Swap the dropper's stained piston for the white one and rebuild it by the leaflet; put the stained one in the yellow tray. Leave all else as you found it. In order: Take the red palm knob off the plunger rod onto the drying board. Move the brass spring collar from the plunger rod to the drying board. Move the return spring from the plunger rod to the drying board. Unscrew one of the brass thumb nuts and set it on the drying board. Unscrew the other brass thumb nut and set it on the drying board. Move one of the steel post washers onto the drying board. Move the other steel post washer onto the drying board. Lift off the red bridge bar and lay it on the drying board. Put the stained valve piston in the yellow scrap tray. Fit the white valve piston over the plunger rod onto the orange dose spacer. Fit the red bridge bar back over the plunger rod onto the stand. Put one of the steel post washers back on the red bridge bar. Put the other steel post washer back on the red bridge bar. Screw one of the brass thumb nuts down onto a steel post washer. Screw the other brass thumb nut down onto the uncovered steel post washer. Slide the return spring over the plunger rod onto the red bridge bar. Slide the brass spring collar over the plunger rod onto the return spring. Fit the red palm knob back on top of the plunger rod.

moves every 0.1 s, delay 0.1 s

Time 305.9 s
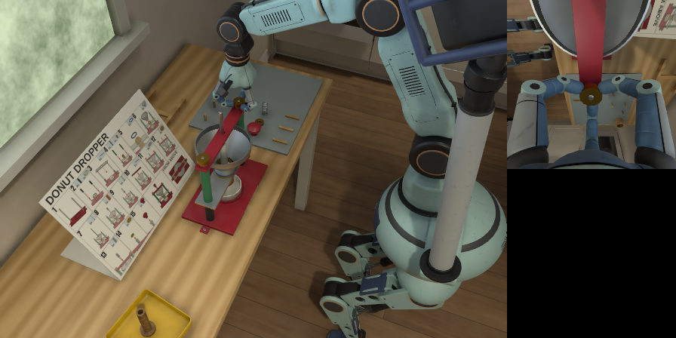C550 R492718491501600500440501580025t500479632i518509631m483511632e564623458

hold
R501499500t500504497i493499496m506494496
Rt500501500i499500500m501499500
R501497500t500498500i502501500m499501500
R501496500t500496500i503502500m497501500
R500497500t500496499i503502499m497501499
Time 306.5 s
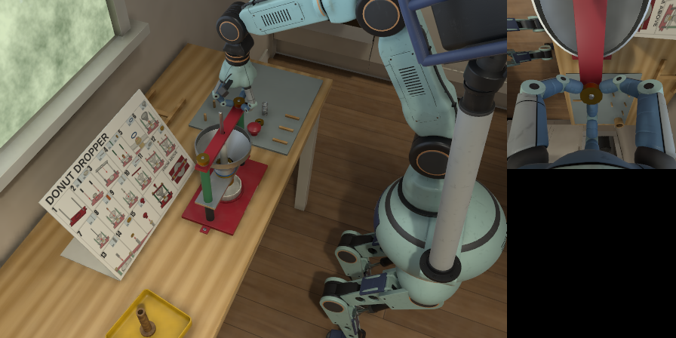C550 R492718491501600500440501580029t500477632i520510632m481512633e564623458

Rt500497500
Rm498501500
Ri501501501
R500498500i501501501m498500501
R500490500
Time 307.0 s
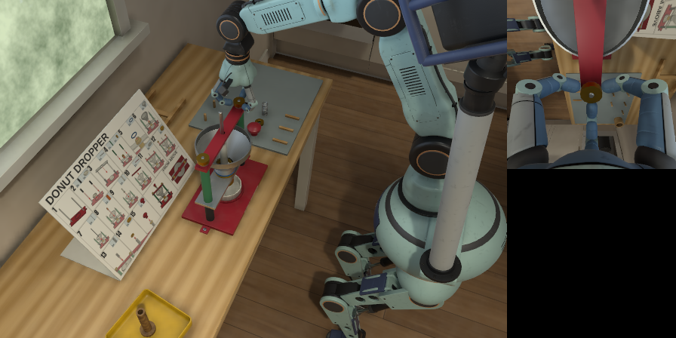C550 R492717491501600500440501580035t500474632i522512631m478513632e565622457

R501482500500499500500i501501501
R501477502500494500500t500499501
R502475505500489500500t500501500i499500500m501500499
R503479508500487500500t500501500i499500500m501500500
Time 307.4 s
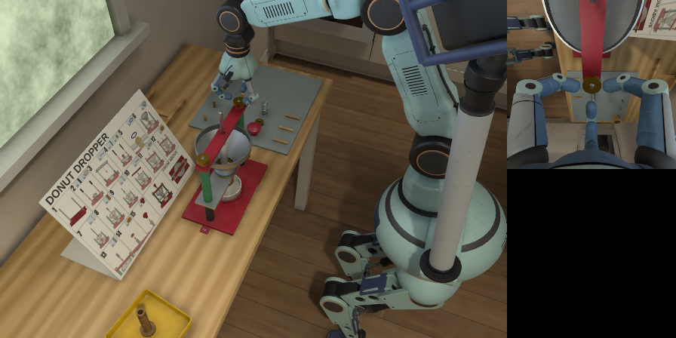C550 R492710491501600500437500578037t500473632i523513632m477513633e567621457

R504485513500487500500
R506492520500486500500
R509496527500484500500
R511499531500483500500
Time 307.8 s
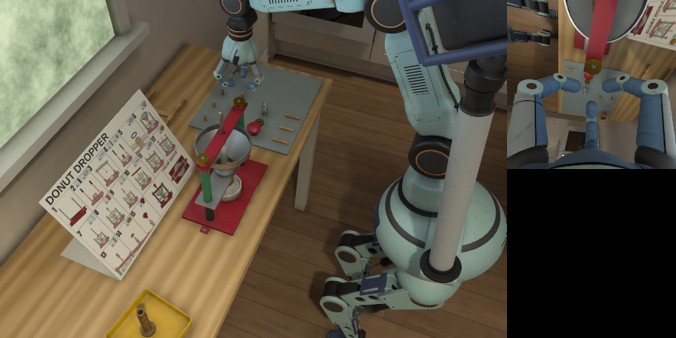C550 R494703497500600500422500563036t500474632i522513632m478513632e568621458

R512502533500482500500
R511504533500481500500
R511506532501481500500
R511508530501481500500
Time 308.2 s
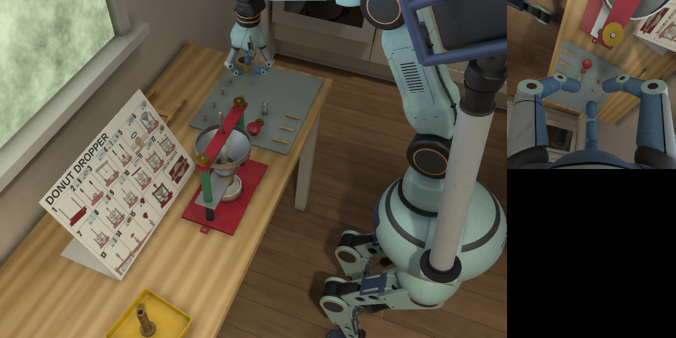C550 R499704511500600499408501539036t500474632i522513632m478513633e568622463

R510509529501481500500
R509511528501481500500
R509513525500481500500
R508515523500482500500
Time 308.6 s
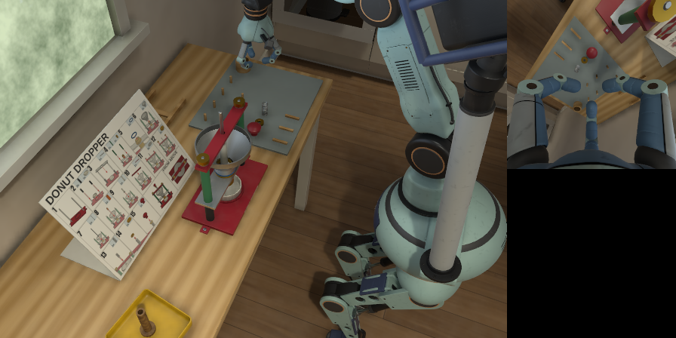C550 R504708524501600500401501511036t500474632i522513632m478513633e567625468

R508517522501482500500
R507517520501481500500
R507519519500481500500
R506521517500481500500
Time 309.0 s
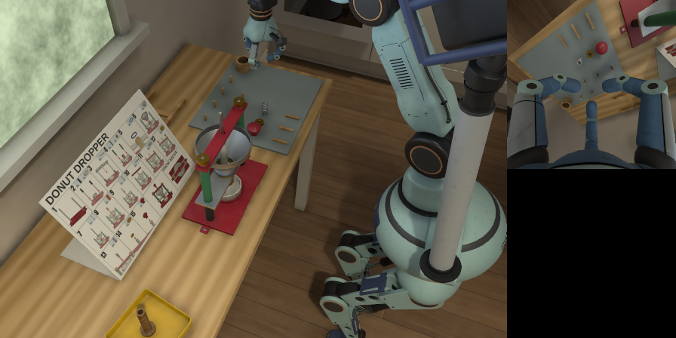C550 R507715533501600500401501483036t500474632i522513632m478513633e565628474

R505524516501481500500
R505525513501481501500
R504526512500481501500
R504527511500481500500
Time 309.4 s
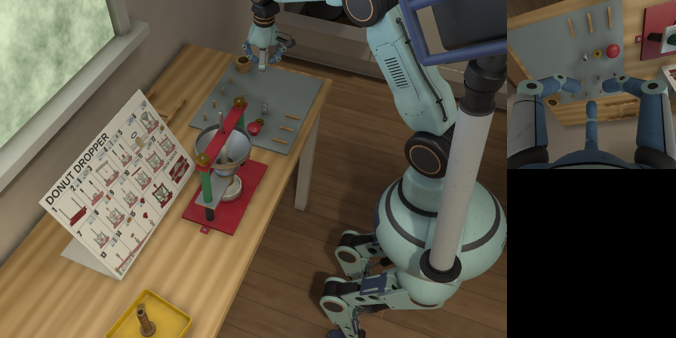C550 R510725540500600500411500455036t500474632i522513632m478513633e563632479

R503529509501482500500
R502531507501482500500
R502532506500481500500
R502535504500481500500
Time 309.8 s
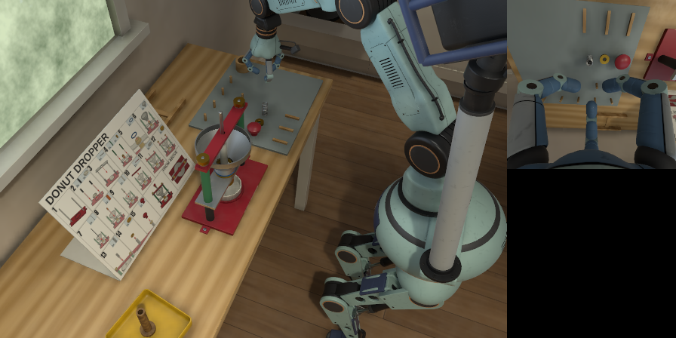C550 R511736544500600500424500435036t500474632i522513632m478513633e560637484

R501536503501482500500
R500536501501482501500
R500535500500483501500
R501529500500488500500
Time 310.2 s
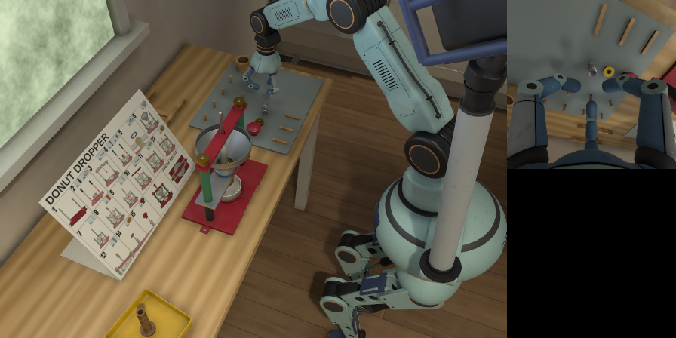C550 R511753546500600500449500414036t500474632i522513632m478513633e557643489

R500520500500494500500
R500510500500497500500
hold
hold
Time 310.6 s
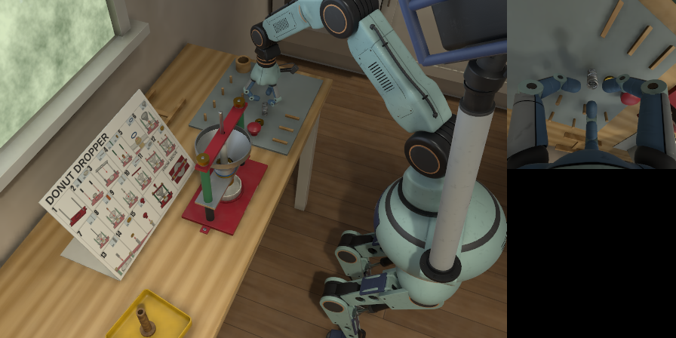C550 R512763546500600499460500408036t500474632i522513632m478513633e555648492

hold
hold
R500506499
R500513498
R499520498
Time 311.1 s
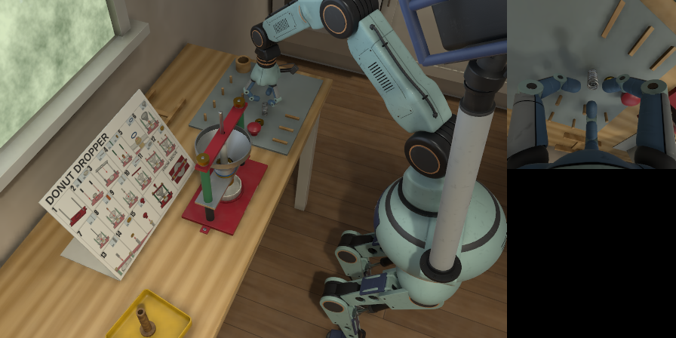C550 R512764546500600500460500408036t500474632i522513632m478513633e554648492

R499524498
R500521499
R500515499
R500508500
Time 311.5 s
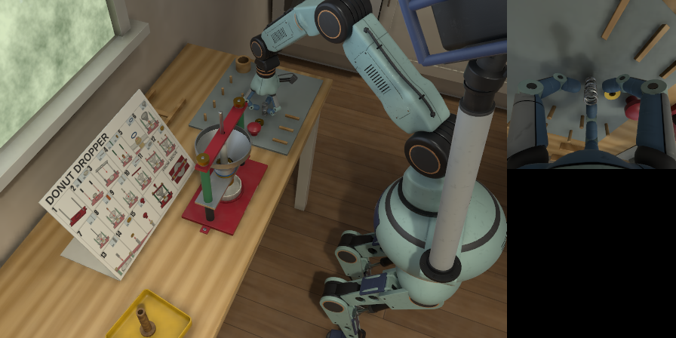C550 R511772545501600499460500408036t500474632i522513632m478513633e552653494

hold
hold
Rt500505500i495497500m505497500
Rt500511500i490494500m510494500
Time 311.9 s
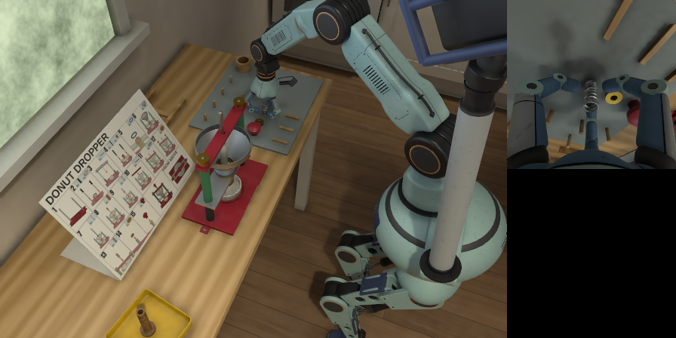C550 R511775545500600499460500408035t500474632i522513632m478513633e551654495

Rt500511500i490494500m510494500
Rt500499500i499499499m501499499
Rt500500499i497498498m503498498
Rt500502498i495497496m505497496
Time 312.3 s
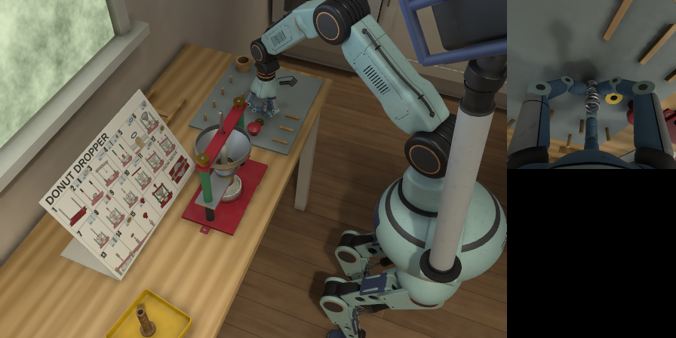C550 R511775545500600500460500408019t500482632i515508632m485509633e552654495

Rt500505498i493496496m507496496
Rt500505498m507497496
Ri494497497m506497497
hold
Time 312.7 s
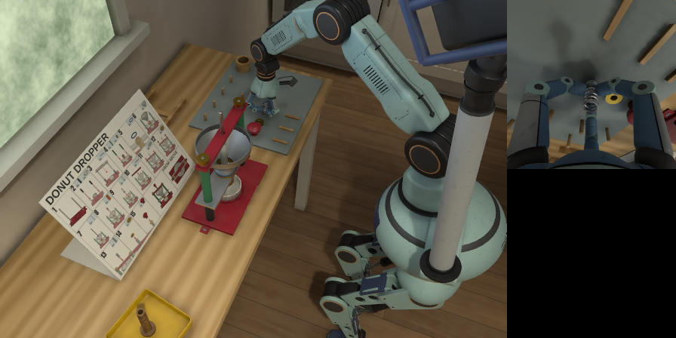C550 R511775545500600500460500408015t500483632i513507631m487507631e552654495

hold
R500491500
R500480500
R500466500
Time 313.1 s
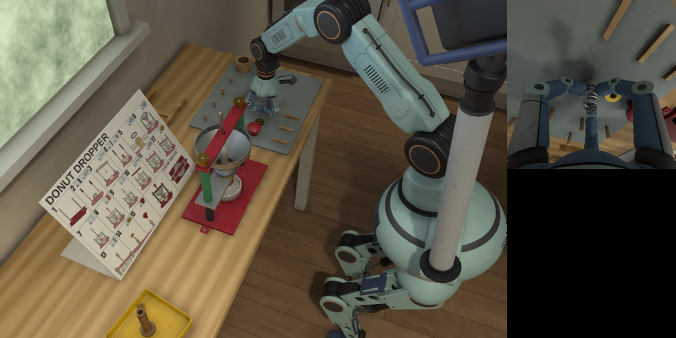C550 R511772545500600500460500408015t500484632i513507631m487507632e552653494

R500456499
R500449500
R500448500500500500500
R499446499
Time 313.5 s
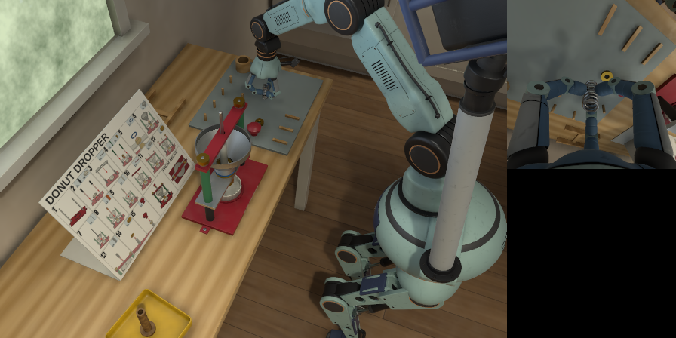C550 R511755545500600500460500408015t500484632i513507631m487507632e556644489

R499446497
R498447494
R497447492
R495450487
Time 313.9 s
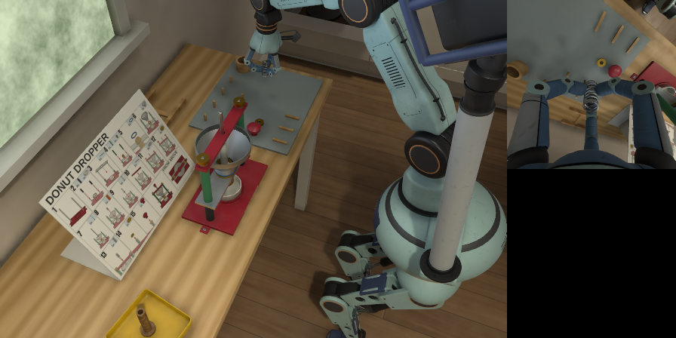C550 R511729543500600500460500408015t500484632i513507631m487507632e562634482

R493451482
R491454477
R489456472
R487461465
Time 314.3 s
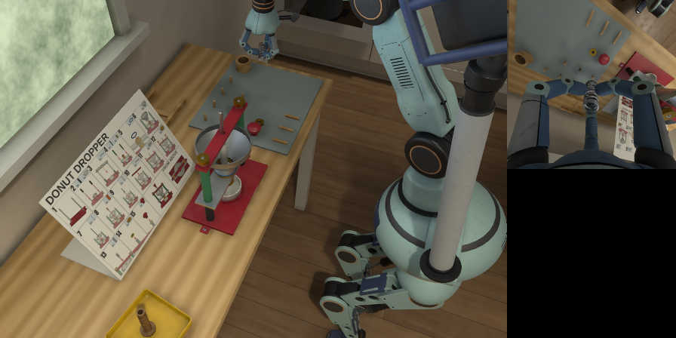C550 R507708534500600500460500408015t500484632i513507631m487507632e566628474

R486466461
R485473458
R483479456
R482484453
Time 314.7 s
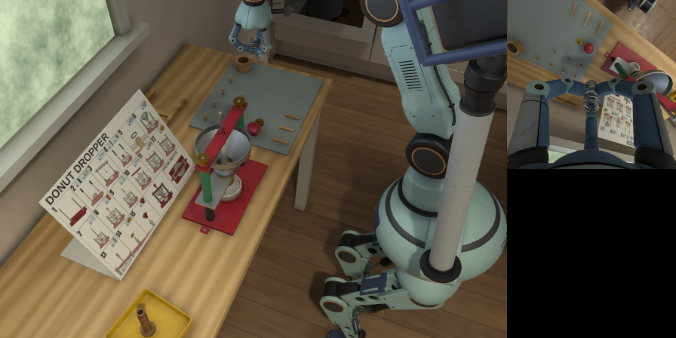C550 R501694517500600501460501408015t500484632i513507631m487507632e569622465

R482488451
R482493451
R481496449
R482499450
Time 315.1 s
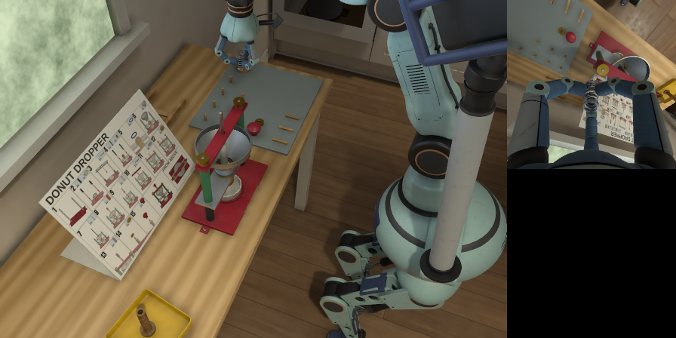C550 R493689496500600501460501408015t500484632i513507631m487507632e570620457

R482500451
R482500452
R483500456
R487500465
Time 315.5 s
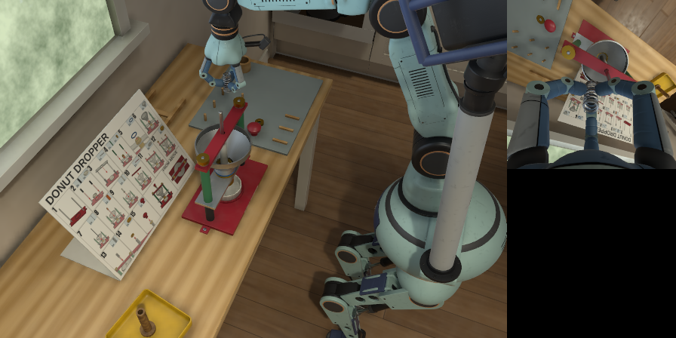C550 R484689474500600501460501408015t500484632i513507631m487507632e568620452

R491500476
R496500489
R499500497
hold
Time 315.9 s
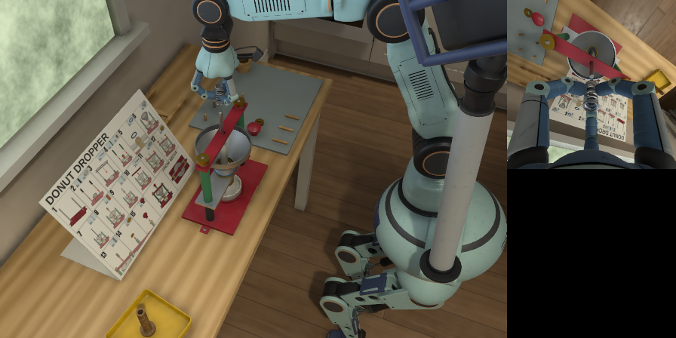C550 R481689466500600501460501408015t500484632i513507631m487507632e566620449

hold
R500507501
R500514500
R500516500
R500515500
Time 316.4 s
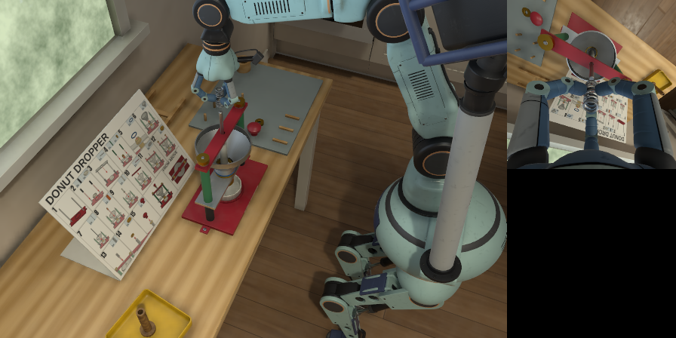C550 R481692466500600500460500408015t500484632i513507631m487507632e566620449

R500512500i493498496
R500510500
hold
R500502500
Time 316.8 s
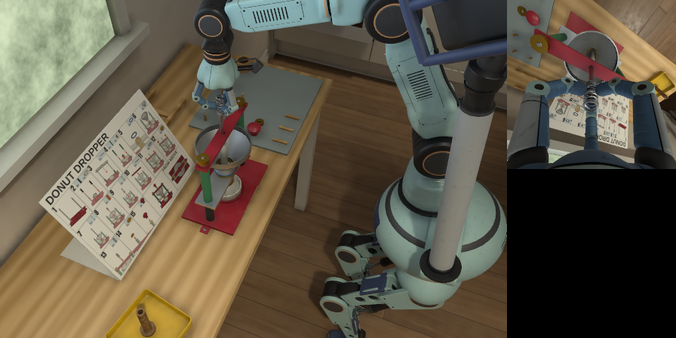C550 R481698465500600500460500408015t500484632i513508631m487507632e565621450

hold
hold
R500507500
R500515500
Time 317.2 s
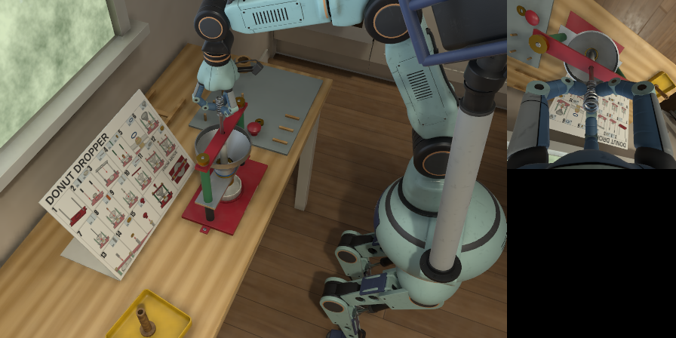C550 R481698465500600500460500408015t500484632i512508631m487507632e565621450

R500523501
R500527501
R500526500
R500522500
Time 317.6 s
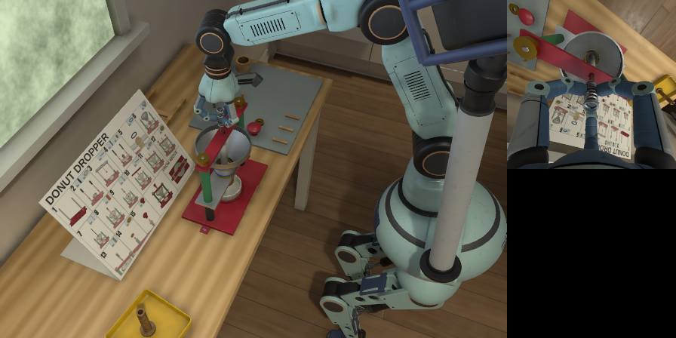C550 R481709466500600500460500408015t500484632i512508631m487507632e563622450

R500516500
R500510500
R500505500
hold
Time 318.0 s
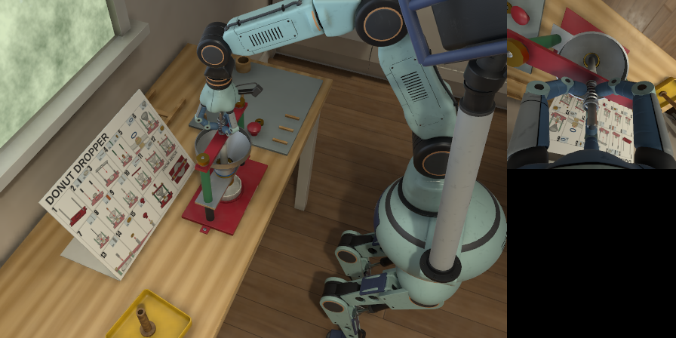C550 R481715466500600500460500408015t500484632i512508631m487507632e561623450

hold
Rt500502499i497498498m504499498
R500499500t500501500i499500500m501500500
R500498500t500498500i502501500m498501500
R500497500t500495500i503502500m496502500
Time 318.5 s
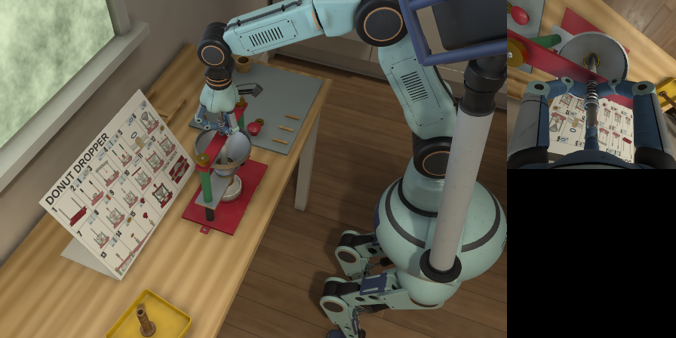C550 R481715466500600500460500408016t500483632i513508632m486508632e561623450

R500497500t500492501i507504500m493504500
Rt500493500i507504500m493504500
Rt500496500m496503500
Rt500499500m498501500
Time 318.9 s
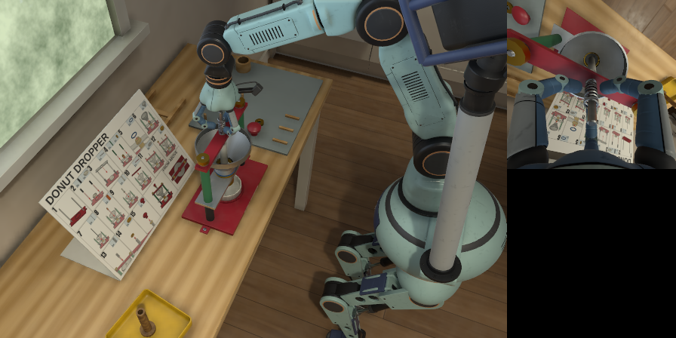C550 R481714466500600500460500408029t500476632i518511632m481511632e562623450

R500499500i501500501
R500491500
R500481500
R500468500
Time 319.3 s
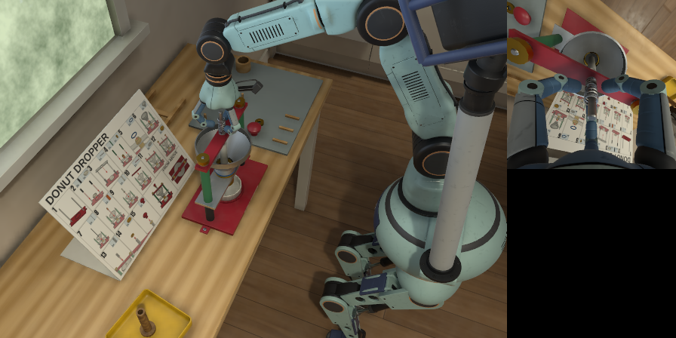C550 R481711466500600500460500408033t500475632i521512633m479512632e562623450

R501459501t500497500i503502500m497502500
R502461505
R504472512
R508484525
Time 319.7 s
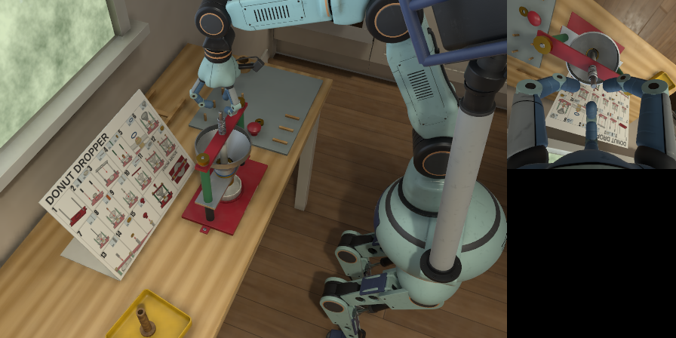C550 R482695467500600500460500408038t500473632i523514633m477513632e566620450

R513494537
R517499546
R518500550
R518502550
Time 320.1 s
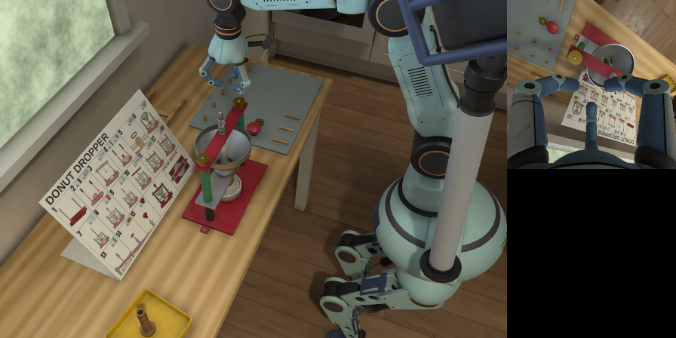C550 R488692484500600500460500408040t500472632i524514633m476514632e568620453

R518505549
R517509548
R517513548
R517519547
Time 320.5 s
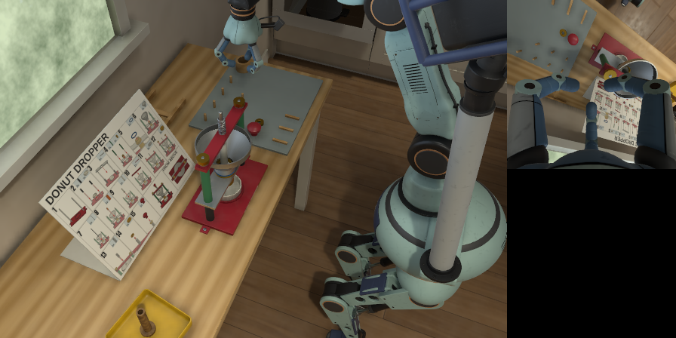C550 R496695505500600499460499408040t500472632i524514633m476514632e569621459

R516525544
R514532540
R512538535
R510542528
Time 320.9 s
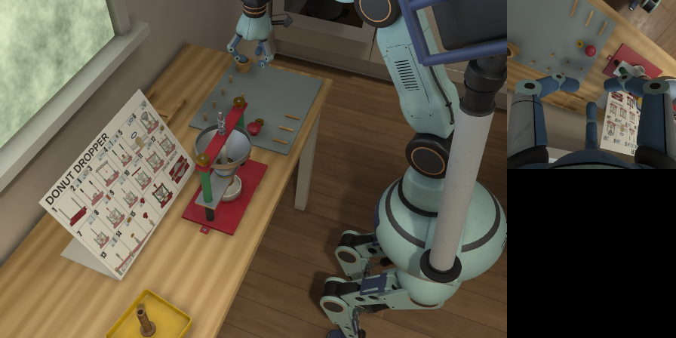C550 R503707524500600499460499408040t500472632i524514633m476514632e567624468

R509546523
R507549517
R504552512
R502552507
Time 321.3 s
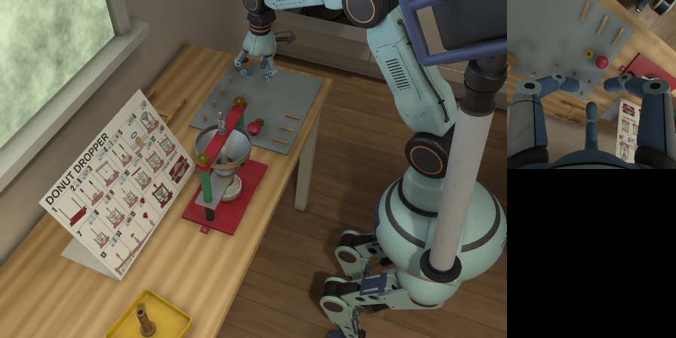C550 R506725533500600499460499408040t500472632i524514633m476514632e563630476

R501552504
R501553501
R500552500
R500551500
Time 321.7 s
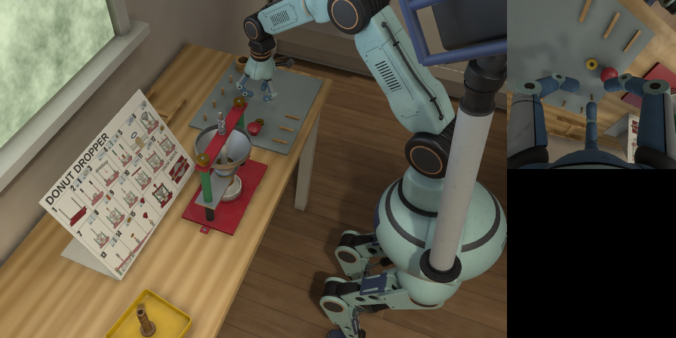C550 R507751535500600499460500408040t500472632i524514633m476514632e557638482

R500546500
R501537499
R500525500
R500512500
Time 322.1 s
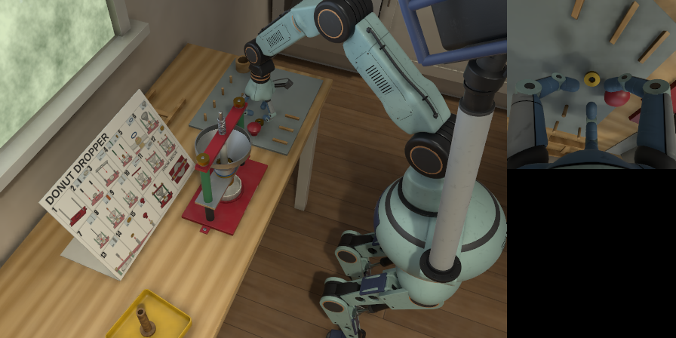C550 R507770535500600500460500408040t500472632i524514633m476514632e551648488

hold
hold
hold
R500509499
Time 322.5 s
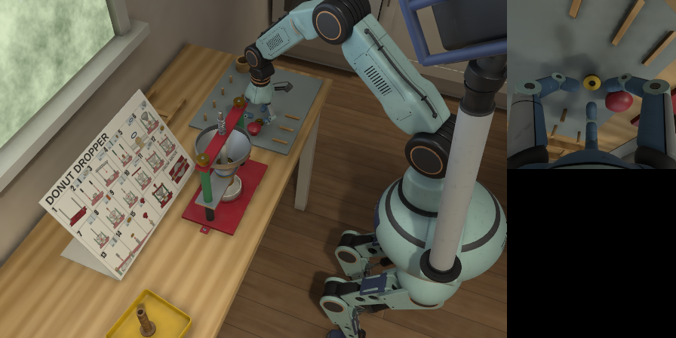C550 R507771535500600500460500408040t500472632i524514633m476514632e550649489

R499517498
R499519498
R500515499
R500509500
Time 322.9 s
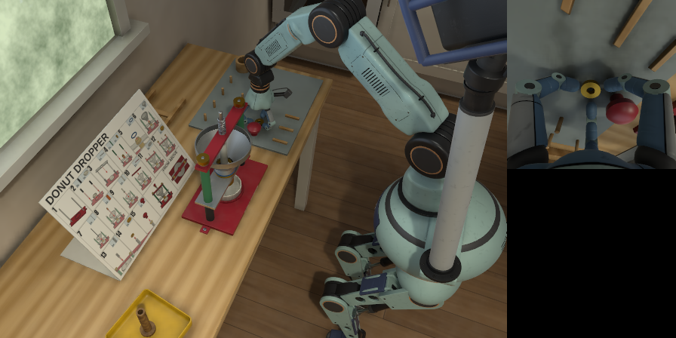C550 R507778534500600500460500408040t500472632i524514633m476514632e548653490

hold
R500502500
Rt500499501m500500501
Rt500506501i496498501m504498501
R500501500
Rt500505500
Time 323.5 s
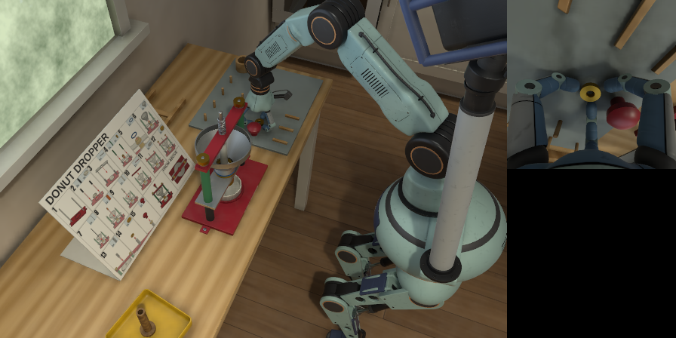C550 R507779534500600500460500408039t500473632i524514632m476514632e548654490

Rt500503500i496497500m504497500
Ri496497500m504497500
R500501500t500502500i496497500m504497500
Rt500498500i496498500m500500501
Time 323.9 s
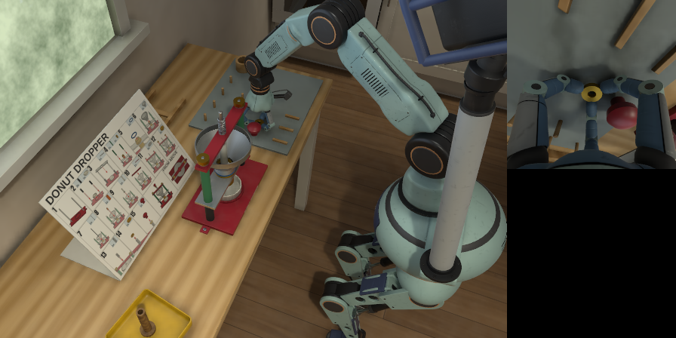C550 R507779534500600500460500408028t500479632i520511632m481511632e548654490

Rt500500499i498499499m502499499
Rt500502498i496498497m505497497
Rt500505497i493497495m508496495
Ri494497496m507496496
hold
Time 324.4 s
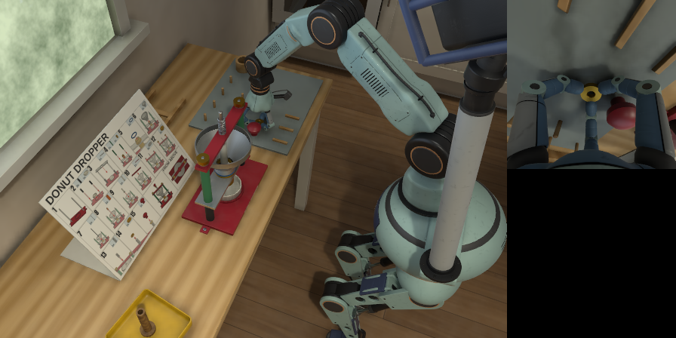C550 R507779534500600500460500408025t500479631i517509632m482510632e548654490

Rt500503499
hold
hold
R500490500
R500478500
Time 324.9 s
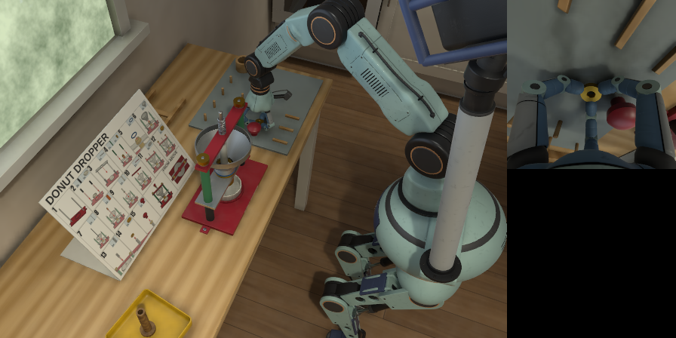C550 R507779534500600500460500408024t500479631i517509631m482509632e548654490

R500464500
R500452500
R500446500
R500444500
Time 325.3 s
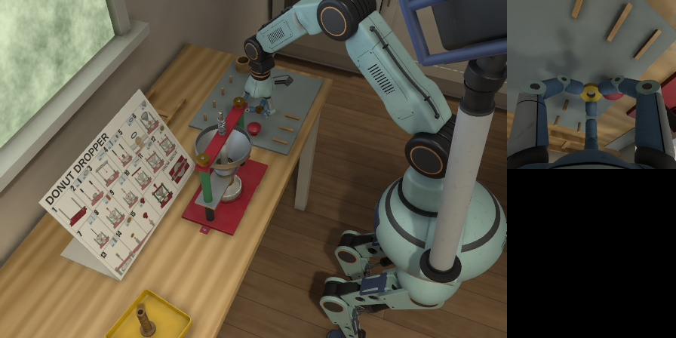C550 R507761534500600500460500408024t500479632i517509631m483509632e552645486

R500444500
R500444500
R499444498
R498445495
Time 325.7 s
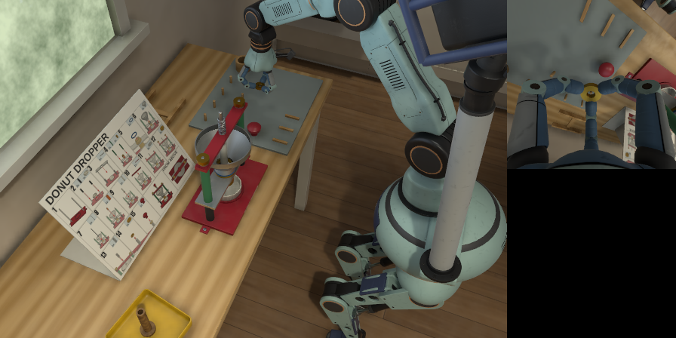C550 R507740534500600500460500408024t500479632i517509631m483509632e559635479

R496446491500499500500
R494448486
R492449479
R490453473
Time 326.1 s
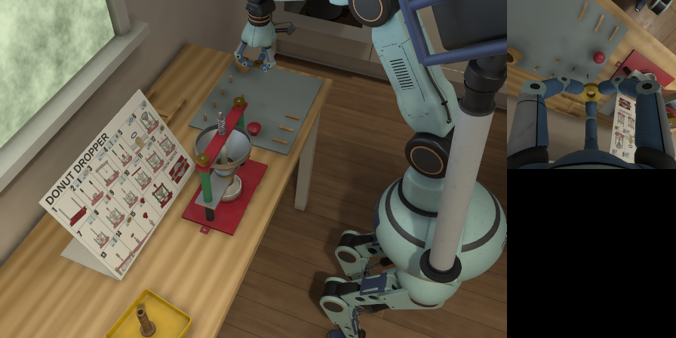C550 R505713529500600501461500408024t500479632i517509631m483509632e565627472

R488459467
R486465462
R484472456
R482478452t500504498i494498498m507498497
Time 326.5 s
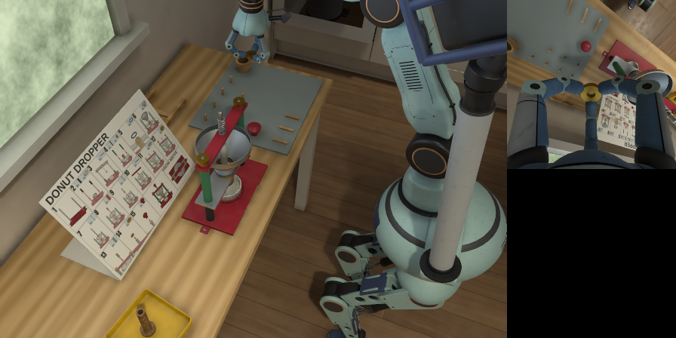C550 R499696514500600501461501408024t500479632i517509631m483509632e569622464

R481484450
R481490449
R482495449
R482498449
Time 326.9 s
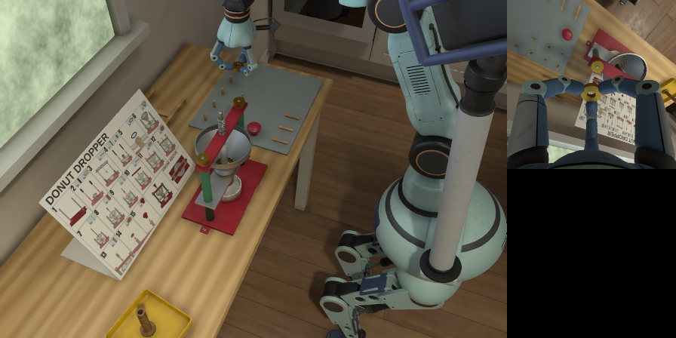C550 R491690492500600501461501408024t500480631i517509632m483510632e570620456

R481499449
R482500452
R486501462
R492501475
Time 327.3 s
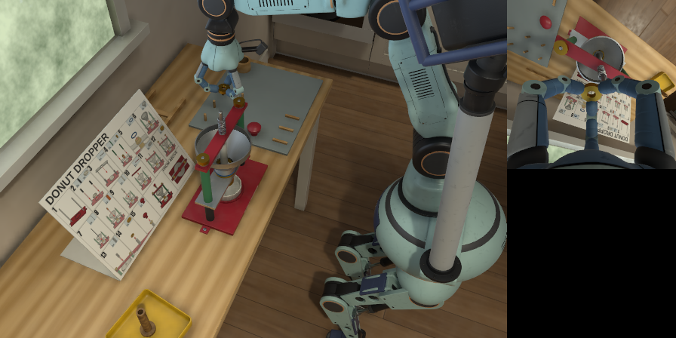C550 R483689472500600501461501408024t500480631i517509632m483510632e567620451

R496500488
R499499497499500500500i493498496
hold
hold
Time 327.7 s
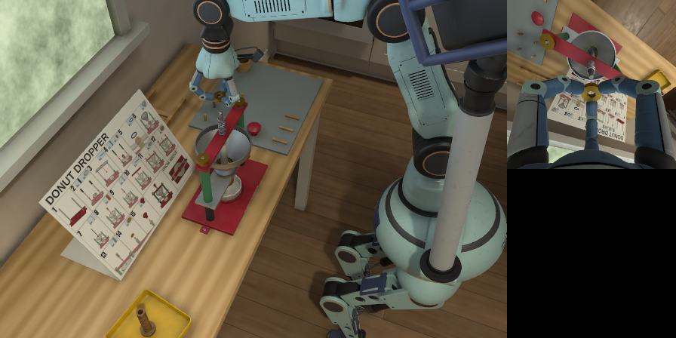C550 R481689466500600501461501408024t500480631i517510632m483510632e566620449

R500510500
R500520500
R500525500
R500525500
